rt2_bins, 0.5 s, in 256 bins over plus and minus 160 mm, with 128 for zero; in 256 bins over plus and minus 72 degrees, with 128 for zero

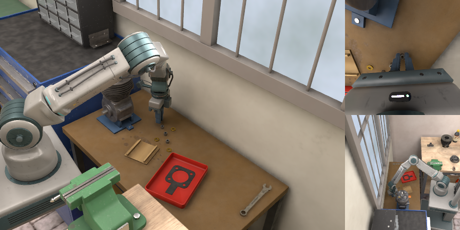R 582 104 15, -1 1 -100, 82 58 0, 12. Base. Camera -38 -881 943, 45 65 -61, 83 -56 2

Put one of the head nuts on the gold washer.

0 128 128 156 128 128 128 255 128 128 128
